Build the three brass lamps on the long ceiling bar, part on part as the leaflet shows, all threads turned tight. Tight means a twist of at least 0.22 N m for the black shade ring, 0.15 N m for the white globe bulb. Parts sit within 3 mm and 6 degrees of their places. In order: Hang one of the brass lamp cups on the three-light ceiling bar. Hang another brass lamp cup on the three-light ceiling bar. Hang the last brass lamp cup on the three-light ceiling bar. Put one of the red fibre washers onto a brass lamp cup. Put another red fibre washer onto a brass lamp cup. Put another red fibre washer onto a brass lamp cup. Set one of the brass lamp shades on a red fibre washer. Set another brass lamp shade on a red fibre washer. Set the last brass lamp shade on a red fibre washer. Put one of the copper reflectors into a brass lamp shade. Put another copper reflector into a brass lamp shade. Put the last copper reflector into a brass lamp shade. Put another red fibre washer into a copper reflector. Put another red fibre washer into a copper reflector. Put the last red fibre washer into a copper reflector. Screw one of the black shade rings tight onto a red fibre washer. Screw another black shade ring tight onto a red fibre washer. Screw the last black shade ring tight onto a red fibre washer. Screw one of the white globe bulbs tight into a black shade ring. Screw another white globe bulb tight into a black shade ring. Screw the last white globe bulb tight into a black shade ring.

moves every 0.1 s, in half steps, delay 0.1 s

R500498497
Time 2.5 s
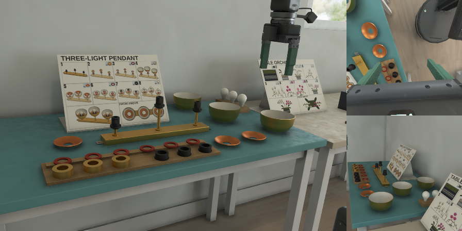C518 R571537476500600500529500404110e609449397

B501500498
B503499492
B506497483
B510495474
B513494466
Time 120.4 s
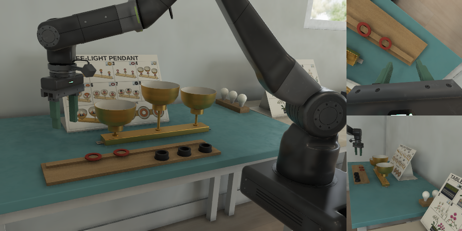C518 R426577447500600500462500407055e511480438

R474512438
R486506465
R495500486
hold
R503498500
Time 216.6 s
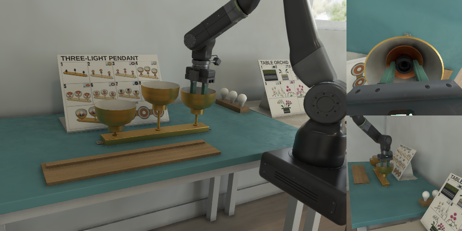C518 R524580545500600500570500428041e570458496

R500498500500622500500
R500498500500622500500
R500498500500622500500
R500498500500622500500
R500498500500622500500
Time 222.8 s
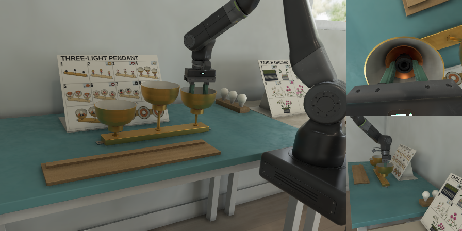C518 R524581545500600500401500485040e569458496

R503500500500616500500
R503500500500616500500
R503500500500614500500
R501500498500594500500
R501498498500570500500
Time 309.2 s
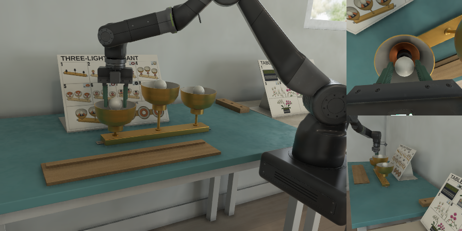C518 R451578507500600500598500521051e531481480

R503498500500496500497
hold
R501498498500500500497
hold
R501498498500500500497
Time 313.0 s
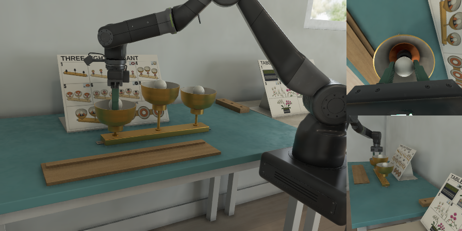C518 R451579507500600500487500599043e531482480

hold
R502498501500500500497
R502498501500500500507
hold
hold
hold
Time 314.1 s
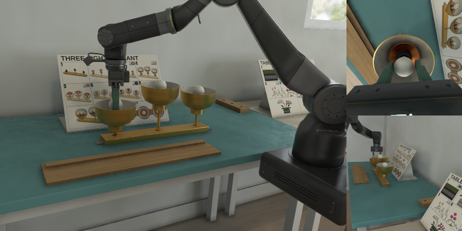C518 R451579507500600500472500596050e531482480

R501498498500380500500
R503498500500378500500
R503498500500378500500
R503498500500378500500
R503498500500378500500
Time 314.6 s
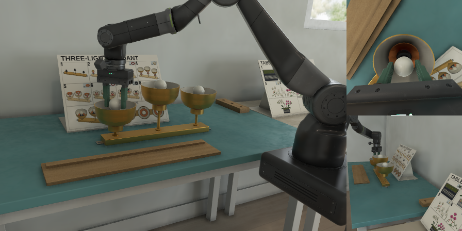C518 R451579507500600500402500519050e531482480

R503498500499378502500
R503498500499378502500
R503498500500380500500
R501496498500380500500
R501498498500378500500
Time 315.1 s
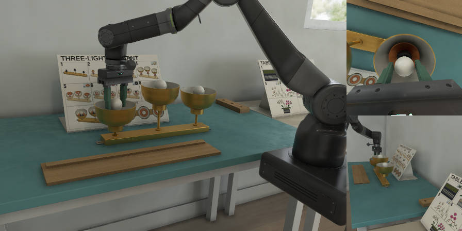C518 R451579507500600500431500428050e531482480

R503498500502378501500
R503498500502378501500
R503496500500378500500
R501498498500378500500
R503498500500378500500
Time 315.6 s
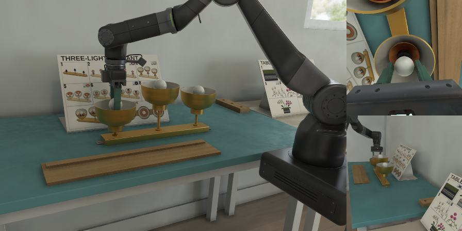C518 R451579507500600500535500406050e531481480

R503498500500380500500
R503498500500380500500
R503498500502378501500
R503498500502378501500
R501498498500406500497
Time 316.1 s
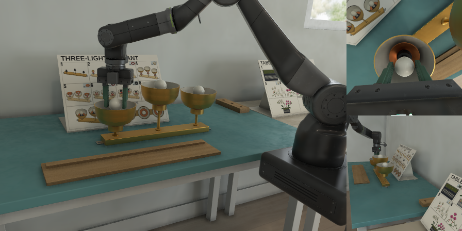C518 R451579507500600500600500501050e531482480

R501498498500452500497
R503498500500486500497
R503498500500500500497
R503498500500502500497
hold
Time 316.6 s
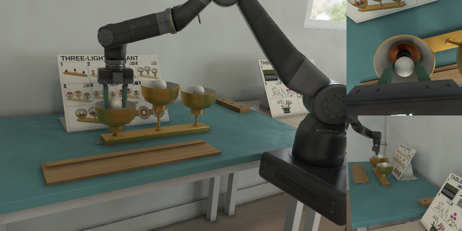C518 R451579507500600500595500533044e531482480

R501498498500500500497
hold
R501498498500500500497
R501498498500500500497
R501498498500526500497
R501498498500574500497
R501498498502610501497
R501498498502622501497
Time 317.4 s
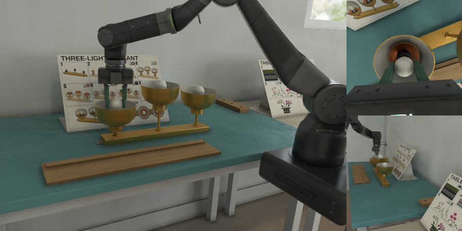C518 R451579507500600500600500510043e531482480

R501498498499622502500
R501498498499622502500
R500498500500624500500
R500498500500622500497
R500498500500622503500
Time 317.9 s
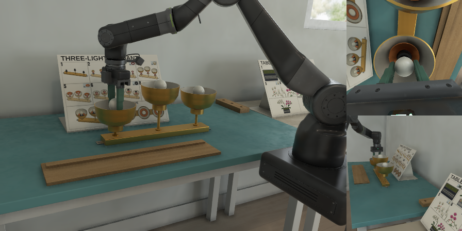C518 R451579507500600500562500422043e531482480

R500498500500622503497
R500498500500622500500
R500498500500622500500
R500498500502622501500
R500498500502622501500
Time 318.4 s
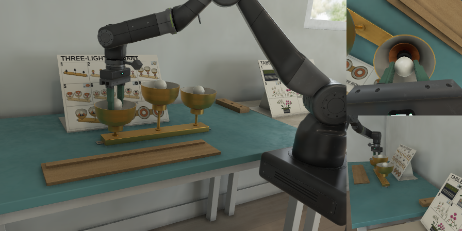C518 R451579507500600500447500415043e531482480

R500498500502622501500
R500498500500622500500
R500498500500622500500
R502498501500622500500
R502498501502622501500
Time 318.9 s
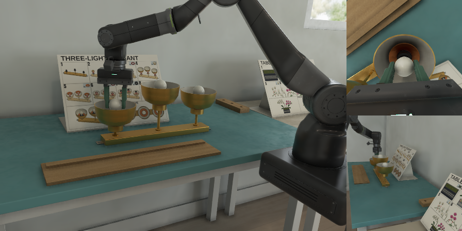C518 R451579507500600500401500510043e531482480

R502498501500622500497
R500498500500622500500
R502498501502622501500
R502498501502596501500
R502498501500548500497
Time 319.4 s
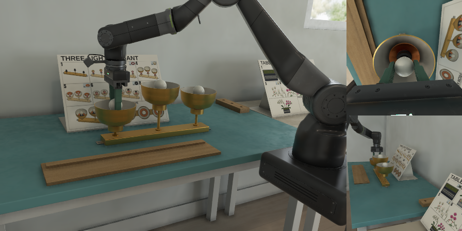C518 R451579507500600500466500594043e531482480

R503498500500512500497
hold
hold
R500498500502500501497
R502498501502500501497
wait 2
R502498501500500500510
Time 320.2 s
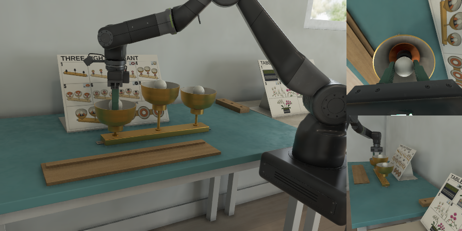C518 R451579507500600500486500599043e531482480

R503498500500500500508
hold
hold
hold
R501498498
R501498498500474500500
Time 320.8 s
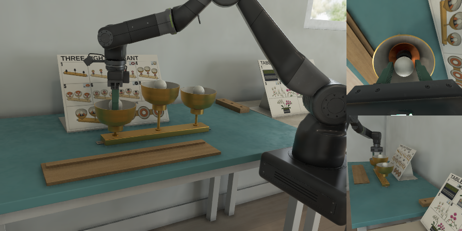C518 R451579507500600500487500599051e531482480

R501498498500432500500
R503498500500400500500
R503498500500388500500
R503498500499388502500
R503498500499388502500
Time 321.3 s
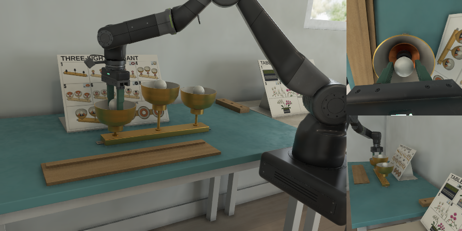C518 R451579507501600500430500572051e531482480

R503498500500388500500
R501498498502388501500
R501498498500386500500
R503498500500386500500
R502498501500388500500
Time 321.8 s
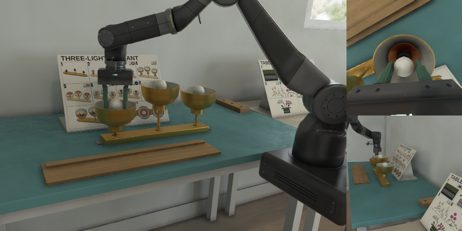C518 R451579507500600500403500477051e531482480

R503498500500388500500
R503498500500388500500
R503498500500388500500
R503498500500388500500
R501498498500388500500
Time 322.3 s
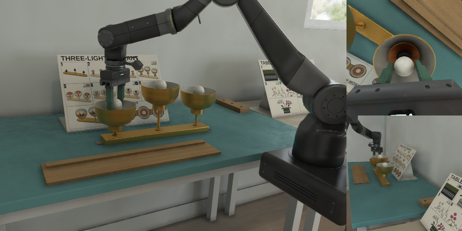C518 R451579507500600500460500408051e531482480

R501498498500386500500
R503498500500386500500
R503498500500388500500
R503498500502388501500
R503498500502412501497
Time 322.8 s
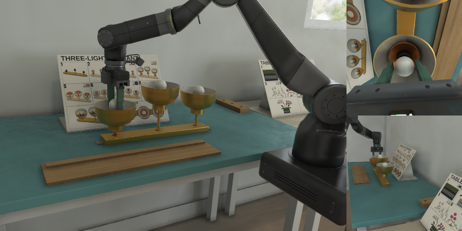C518 R451579507500600500559500419051e531482480

R503496500500456500500
R501496498500488500497
R503498500500500500497
R503498500500502500497
R503498500499500502497
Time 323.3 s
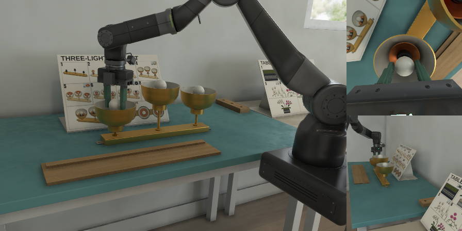C518 R451579507500600500591500458048e531482480

R501498498499500502497
R503498500500500500497
R502498501500500500497
R500498500500500500497
R500498500500526500497
R500498500500572500497
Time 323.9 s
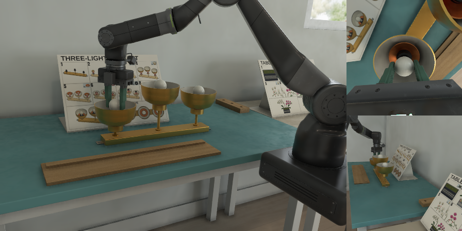C518 R451579507500600500591500458043e531482480

R500498500500606500497
R502498501500618500497
R502498501500620500497
R502498501500620500497
R501498498500620500497
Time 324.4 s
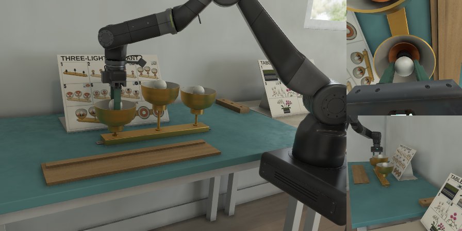C518 R451579507500600500536500407043e531482480

R501498498500620500497
R501498498500620500497
R500498500500620500500
R500498500500618500500
R500498500502618501500
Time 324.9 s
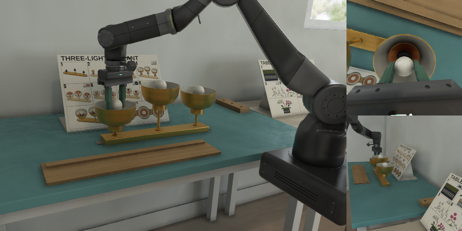C518 R451579507500600500425500433043e531482480

R500498500502618501500
R501498498500618500500
R501498498499620502500
R500498500499620502500
R500498500500606500500
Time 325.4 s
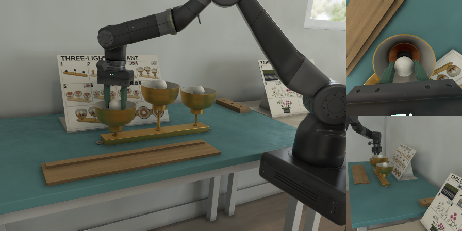C518 R451579507500600500403500524043e531482480

R500498500502584501500
R500498500502562501500
R500498500500544500500
R503498500500530500500
R503500500500520503500
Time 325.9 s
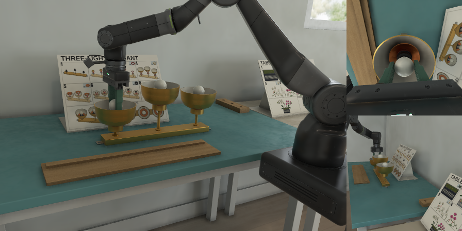C518 R451579507500600500447500585044e531482480

R503500500499512502500
R503498500500506500500
hold
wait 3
R506498502
hold
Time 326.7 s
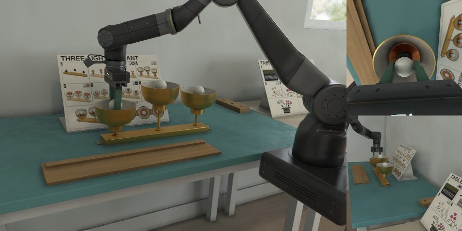C518 R451579507500600500457500590043e531482480

hold
R506498502500502500510
R506498502500502500507
hold
hold
hold
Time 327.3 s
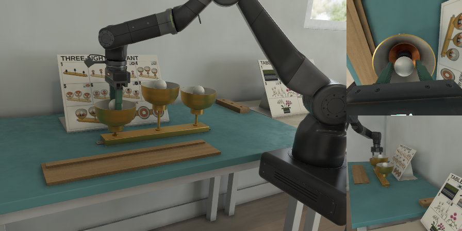C518 R451580507500600500458500591053e531482480

hold
R501498498501482498500
R501498498500446500500
R503498500500434500496
R503498500500460500500
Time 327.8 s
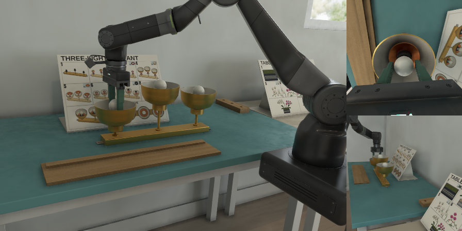C518 R451580507500600500437500578046e531482480

R503498500500488500496
hold
R503498500500500500496
hold
R503498500500518500500
R503498500500554500506
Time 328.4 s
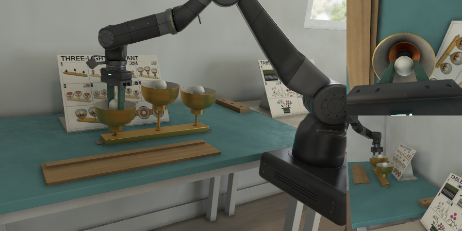C518 R451579507500600500430500571043e531482480

R501498498500568500500
R501498498502544501506
hold
hold
R503498500500504500506
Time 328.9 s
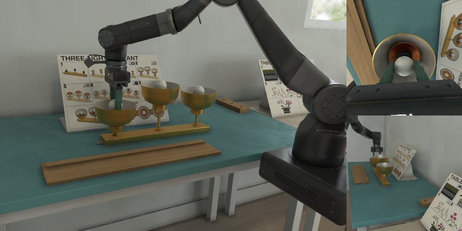C518 R451580507500600500456500590043e531482480

hold
hold
R503498500500502500510
R503498500500502500508
hold
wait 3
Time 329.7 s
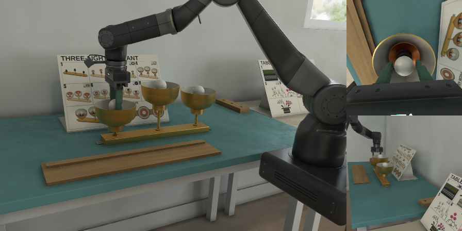C518 R451580507500600500457500590053e531482480

R503488500
R503470500
R504450495
R509434484
R520434463500500500519
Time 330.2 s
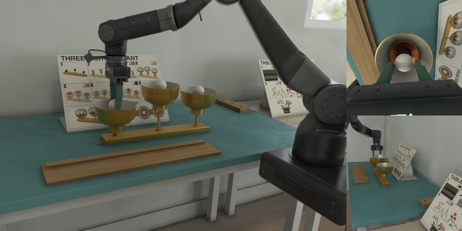C518 R452574507500600500458500591051e533480480

R536446432
R550462407500498500500
R555472396
R550478407
R539484432
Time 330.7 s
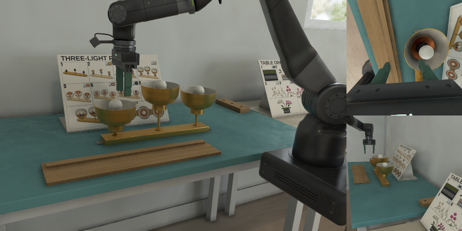C518 R461562488500600500457500590070e545468470

R524490458
R510496483
hold
R502498501
hold
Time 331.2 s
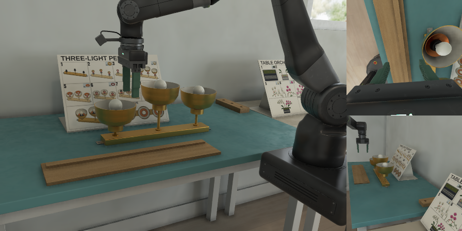C518 R467560478500600500457500590070e551464466

hold
hold
hold
hold
hold
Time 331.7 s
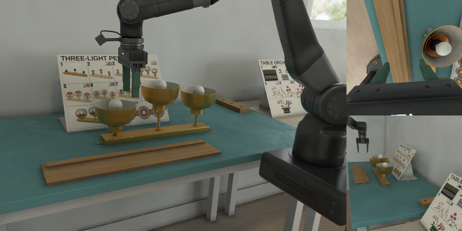C518 R467559478500600500457500590070e551464466

hold
hold
hold
hold
hold
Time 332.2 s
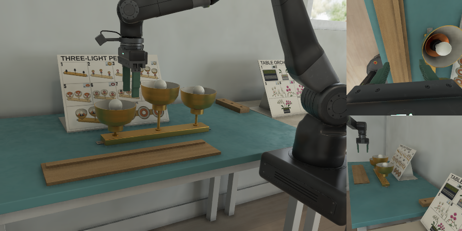C518 R467559478500600500457500590070e551464466

done
